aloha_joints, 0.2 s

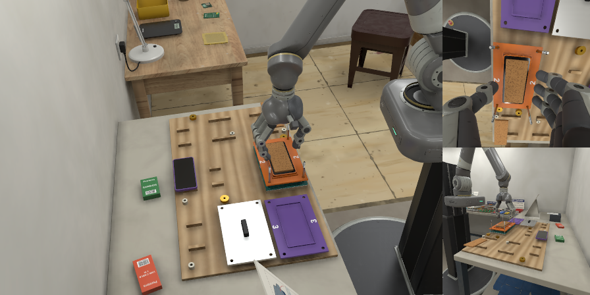R joints 0 17 4 131 -11 35 -15, 461 26 118, 3 1 -100, 98 19 3, 73, tips 0 -49 176, 30 47 178, 0 47 178, -30 47 178. Torso joints 813. Base. Camera 560 1025 966, 6 -76 -65, -100 -2 -7
[-0.001, 0.302, 0.065, 2.280, -0.184, 0.619, -0.269, 0.48, 0.000, -0.049, 0.176, 0.030, 0.047, 0.178, 0.000, 0.047, 0.178, -0.030, 0.047, 0.178, 0.813, 0.000, 0.000, 0.000]

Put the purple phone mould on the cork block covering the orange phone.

[-0.021, 0.258, 0.101, 2.268, -0.224, 0.691, -0.348, 0.77, 0.000, -0.075, 0.176, 0.030, 0.072, 0.178, 0.000, 0.072, 0.178, -0.030, 0.072, 0.178, 0.813, 0.000, 0.000, 0.000]
